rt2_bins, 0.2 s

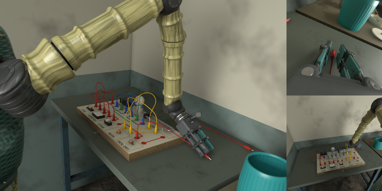R 569 -656 37, -26 -78 -56, -95 32 0, 26. Base. Camera -362 -818 566, 85 42 -33, 46 -89 5

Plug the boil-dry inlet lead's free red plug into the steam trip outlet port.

0 128 128 127 128 128 128 255 128 128 128
